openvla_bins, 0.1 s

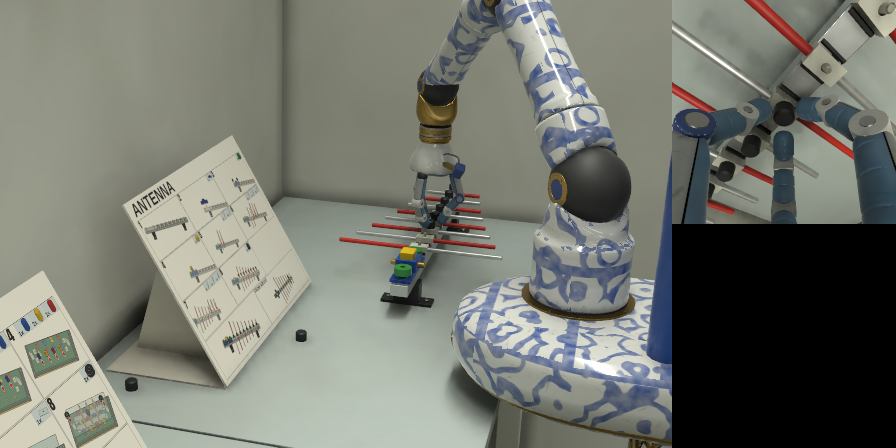R 179 -14 1936, -2 94 33, -99 -6 9, 24, tips 0 -20 146, 18 10 146, -17 10 146. Base. Camera 713, 2 -94 -33

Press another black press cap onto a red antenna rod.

128 127 127 128 128 128 48 128 128 128 128 128 128 128 128 128 128 128 128
